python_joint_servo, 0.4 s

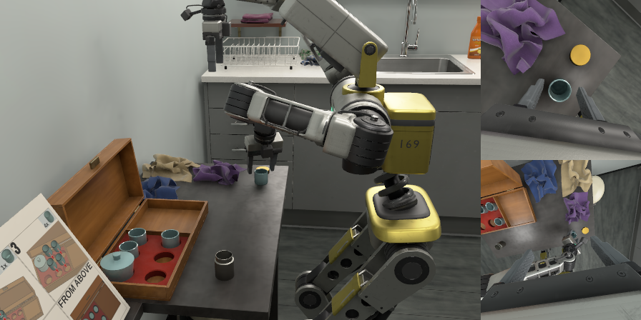R joints 148 22 -127 73 -38 100 -142, 439 -157 1181, 0 0 -100, 0 -100 0, 110. L joints 102 -18 -111 87 92 -52 39, 318 -212 833, 12 -28 -95, -92 -39 0, 64. Torso joints 336. Base. Camera 178 1212 1452, 13 -91 -38, -99 -13 -3
right.servo_j([2.590, 0.381, -2.215, 1.271, -0.667, 1.746, -2.486])
right.gripper.move(0.110)
left.servo_j([1.781, -0.315, -1.930, 1.523, 1.597, -0.912, 0.688])
left.gripper.move(0.064)
torso.move(0.336)
base.move(0.000, 0.000, 0.000)

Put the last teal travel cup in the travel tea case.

right.servo_j([2.590, 0.382, -2.215, 1.274, -0.667, 1.744, -2.485])
left.servo_j([1.714, -0.312, -1.932, 1.515, 1.526, -0.927, 0.702])
left.gripper.move(0.059)
